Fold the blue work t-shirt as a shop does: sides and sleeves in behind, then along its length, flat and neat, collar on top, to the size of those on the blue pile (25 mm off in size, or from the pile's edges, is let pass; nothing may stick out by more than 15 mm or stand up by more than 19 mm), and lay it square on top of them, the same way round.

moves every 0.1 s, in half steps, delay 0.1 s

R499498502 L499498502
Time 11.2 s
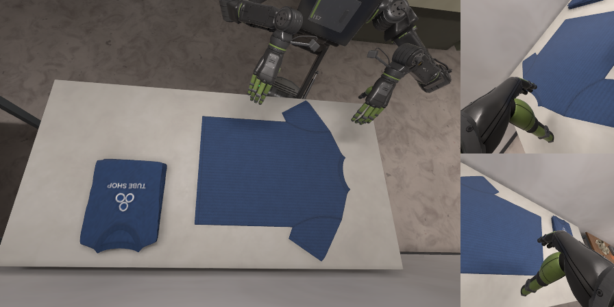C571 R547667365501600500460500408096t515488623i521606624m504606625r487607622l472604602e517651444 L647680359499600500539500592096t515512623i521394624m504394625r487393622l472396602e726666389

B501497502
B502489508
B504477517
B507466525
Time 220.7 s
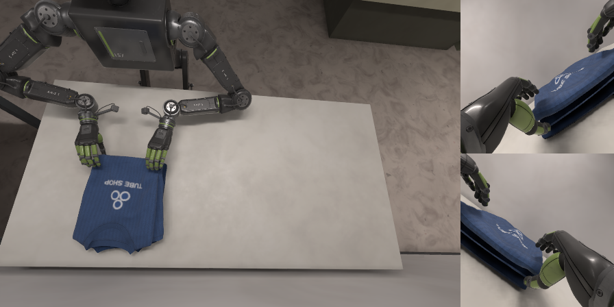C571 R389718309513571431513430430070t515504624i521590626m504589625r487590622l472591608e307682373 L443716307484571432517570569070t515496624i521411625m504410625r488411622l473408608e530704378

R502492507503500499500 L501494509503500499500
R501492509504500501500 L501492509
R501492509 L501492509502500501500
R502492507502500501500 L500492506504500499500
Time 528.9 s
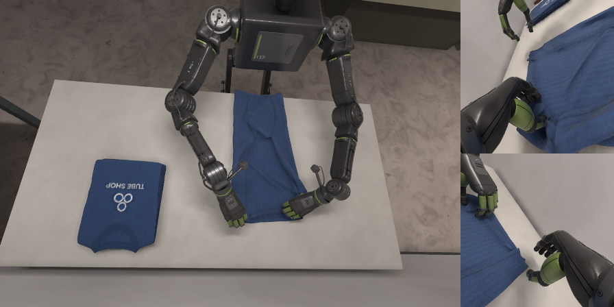C571 R525713257511598483552479417044t515518624i521576625m504576625r487577622l473579609e472677352 L587730267497600499590503544036t515479625i521429626m504428625r488428622l473426609e632678348

Lt500494500i500507500m500505500r500505500l500505500
Li500507500m500505500r500505500l500505500
Lt500495500i500507500m500505500r500505500l500505500
Lt500494500i500507500m500505500r500505500l500505500
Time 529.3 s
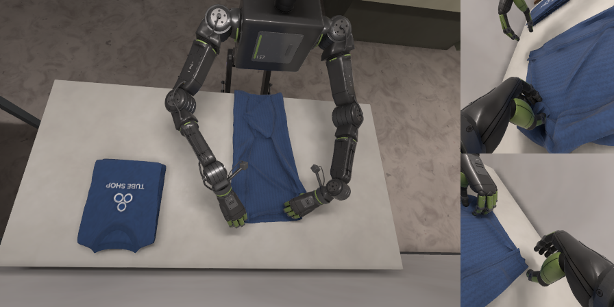C571 R525713257511598483552479417044t515518624i521576625m504576625r487577622l473579609e472677352 L587730267497600499590503544023t515474625i521437626m504435625r488434622l473432609e632678348

Lt500494500i500507500m500506500r500505500l500505500
Lt500494500i500507500m500506500r500505500l500505500
Lt500493499i500508499m500506499r500505500l500505500
Lt500493499i500508498m500506499r500505500l500505500
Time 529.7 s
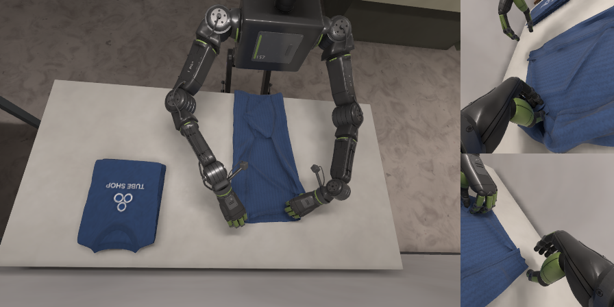C571 R525713257511598483552479417044t515518624i521576625m504576625r487577622l473579609e472677352 L587730267497600499590503544010t515468625i521445626m504442626r488440622l472438609e632678348

Lt500494499i500507498m500505500r500505500l500505500
Lt500495500m500505500r500506500l500505500
Lt500494500m500505500r500506500l500505500
Lt500498500m500506500r500506500l500505500
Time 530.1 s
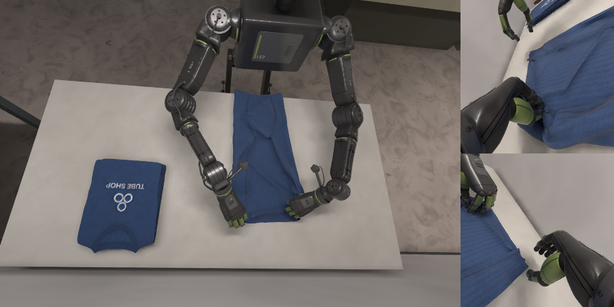C571 R525713257511598483552479417044t515518624i521576625m504576625r487577622l473579609e472677352 L587730267497600498590503544002t515465625i522450626m504447626r487447622l472445609e632678348

Lt500496499i499502499m500504499r500506499l500506500
Lt500488497i499505498
Lt501481494i499509497m501504497
Lt502477492i499512496m501506497
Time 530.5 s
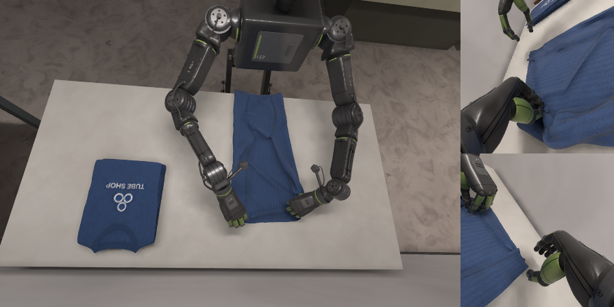C571 R525713257511598483552479417044t515518624i521576625m504576625r487577622l473579609e472677352 L587730267497600498590503544000t515464625i521449626m503449626r487453621l472451609e632678348

hold
Lt502477492
hold
L503498503m501507496
Li497511495
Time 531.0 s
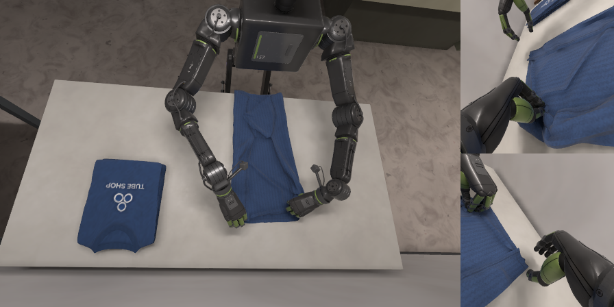C571 R525713257511598483552479417044t515518624i521576625m504576625r487577622l473579609e472677352 L587730267497600498590503544000t516464626i523451625m504448626r487453621l472451609e632678348

hold
L501498504t501476491
hold
hold
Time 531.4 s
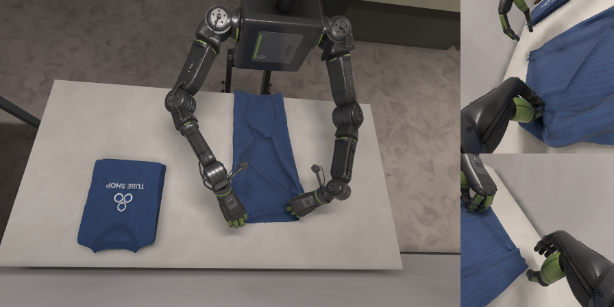C571 R525713257511598483552479417044t515518624i521576625m504576625r487577622l473579609e472677352 L587730267497600498590503544000t516463625i523449626m504448626r487453621l472451609e633678348

L501498503
hold
L501498504
hold
L503498503
hold
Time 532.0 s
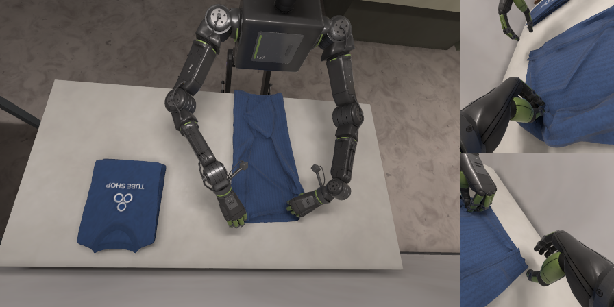C571 R525713257511598483552479417044t515518624i521576625m504576625r487577622l473579609e472677352 L588730267497600498590503544000t516463625i523449626m504448626r487453621l472451609e633678348

hold
hold
L498492499500498500500
L498484495499496502500
L496476492499496502500
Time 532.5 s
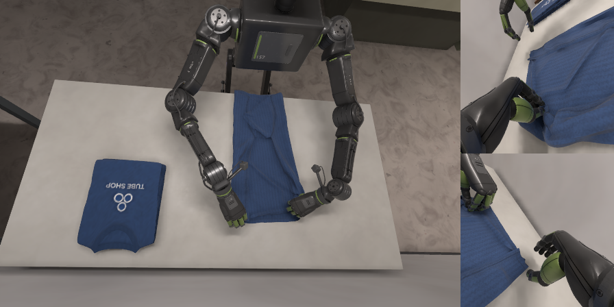C571 R525713257511598483552479417044t515518624i521576625m504576625r487577622l473579609e472677352 L587728266496600498589504545000t516463625i523449626m504448626r487453621l472451609e632677348

L495474490499494502500
L493474489497494501500
L495474490497496501500
L497476490500496500500
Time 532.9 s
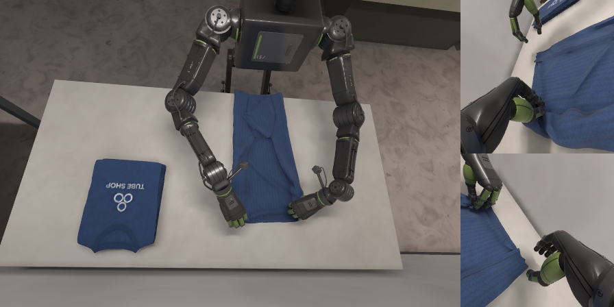C571 R525713257511598483552479417044t515518624i521576625m504576625r487577622l473579609e472677352 L586723263496600497587505548000t516463625i523449626m504448626r487453621l472451609e631675346

L496480492500496500500
hold
L499494502
hold
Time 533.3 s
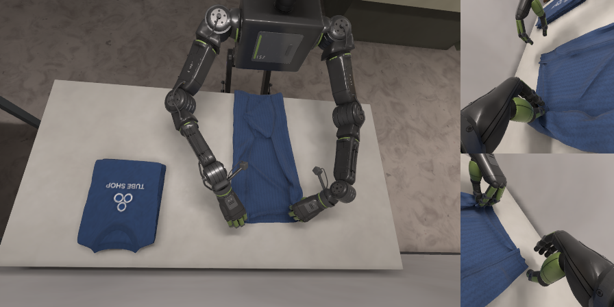C571 R525713257511598483552479417044t515518624i521576625m504576625r487577622l473579609e472677352 L586721262496600497587505550000t516463625i523449626m504448626r487453621l472451609e630673345

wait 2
R490496503 L492490504499496502500
R479492505 L485482501499494502500
R470492506 L481478500497492501500e501492498
R468492506 L477478500497492503500e503492499
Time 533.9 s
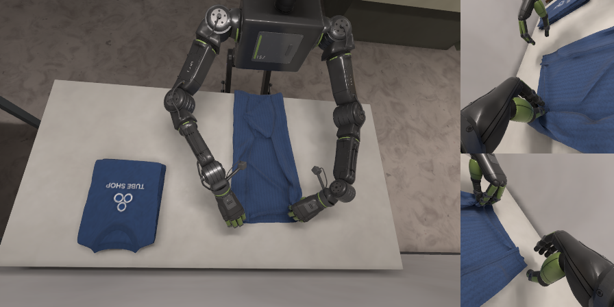C571 R522712257511598482552479417044t515518624i521576625m504576625r487577622l473579609e469677353 L584719261495600497585506552000t516463625i523449626m504448626r487453621l472451609e630672345

R468492506 L475482500499490504500
R468492506 L471488498499488504500
R472492507500498500500 L464496500497488501500
R472492507 L463502502497488501500
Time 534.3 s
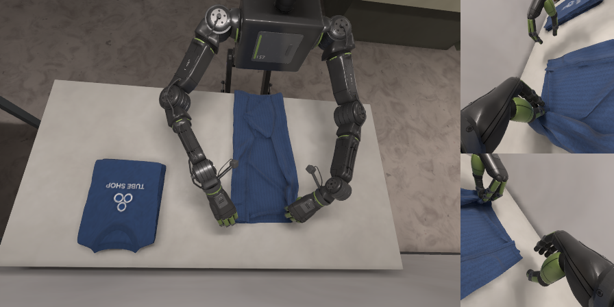C571 R515711258511598483552479417044t515518624i521576625m504576625r487577622l473579609e465676355 L577716260493600495580509559000t516463625i523449626m504448626r487453621l472451609e630672345

R474494508500496500500 L461506501499490502500
R478494507 L463512502499490502500
R481496506499498502500 L468514501497490501500
R485498505499498502500 L474512501497490501500
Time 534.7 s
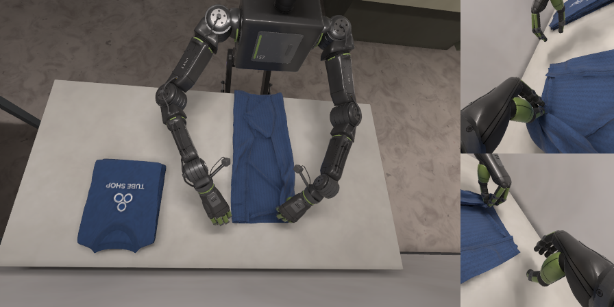C571 R509710259512598483554479418044t515518624i521576625m504576625r487577622l473579609e462676356 L569719260492599494575510565000t515463625i523449626m504448626r487453621l472451609e626674345

R490498503500498500500 L478512503500492500500
R490498503 L484514503500494500500
R493498502 L489514502500494500500
R496496501 L492512504
